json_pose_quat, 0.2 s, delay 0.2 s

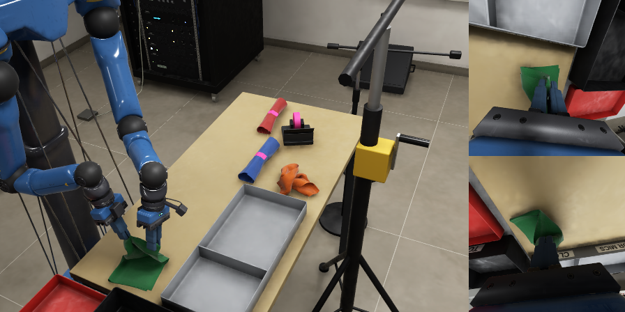R 370 -193 118, 33 0 -95, 1 100 0, 2. L 477 -189 118, 3 -30 -95, -1 -95 30, 10. Base. Camera 1189 -912 1165, -40 69 -60, 89 46 -6
{"right": {"position": [0.370, -0.193, 0.118], "rotation": [0.166, 0.006, 0.986, 0.000], "gripper": 0.002}, "left": {"position": [0.477, -0.189, 0.118], "rotation": [0.152, 0.988, -0.004, 0.015], "gripper": 0.010}, "base": [0.000, 0.000, 0.000]}

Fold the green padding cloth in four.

{"right": {"position": [0.377, -0.180, 0.159], "rotation": [0.214, 0.004, 0.977, 0.002], "gripper": 0.000}, "left": {"position": [0.484, -0.176, 0.159], "rotation": [0.143, 0.989, -0.007, 0.035], "gripper": 0.005}}
